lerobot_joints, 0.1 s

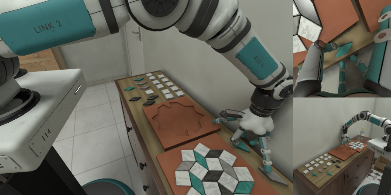R joints -6 71 58 2 53 -14, 740 78 850, -2 2 -100, 95 33 -1, 50, tips 0 -33 147, 113 -37 129, 19 27 147, -19 27 147, -113 -37 129. Torso joints 779. Base. Camera 381 -255 1315, 0 82 -57, 100 -5 -6
{"j1.pos": -6.0, "j2.pos": 71.0, "j3.pos": 57.5, "j4.pos": 1.6, "j5.pos": 52.5, "j6.pos": -14.0, "grip.pos": 31, "thumb_x.pos": 0.0, "thumb_y.pos": -33.0, "thumb_z.pos": 147.0, "index_x.pos": 112.6, "index_y.pos": -36.7, "index_z.pos": 129.0, "middle_x.pos": 19.1, "middle_y.pos": 26.6, "middle_z.pos": 146.8, "ring_x.pos": -19.2, "ring_y.pos": 26.6, "ring_z.pos": 146.8, "little_x.pos": -112.6, "little_y.pos": -36.7, "little_z.pos": 129.0, "t1.pos": 778.8, "forward.pos": 0.0, "left.pos": 0.0, "turn_left.pos": 0.0}

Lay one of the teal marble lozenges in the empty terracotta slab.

{"j1.pos": -6.1, "j2.pos": 71.5, "j3.pos": 57.1, "j4.pos": 1.6, "j5.pos": 52.4, "j6.pos": -13.9, "grip.pos": 28, "thumb_x.pos": 0.0, "thumb_y.pos": -29.1, "thumb_z.pos": 147.0, "index_x.pos": 112.7, "index_y.pos": -36.7, "index_z.pos": 128.9, "middle_x.pos": 17.1, "middle_y.pos": 23.6, "middle_z.pos": 146.8, "ring_x.pos": -17.2, "ring_y.pos": 23.6, "ring_z.pos": 146.8, "little_x.pos": -112.7, "little_y.pos": -36.7, "little_z.pos": 128.9, "t1.pos": 778.8, "forward.pos": -0.1, "left.pos": 0.2, "turn_left.pos": 0.0}
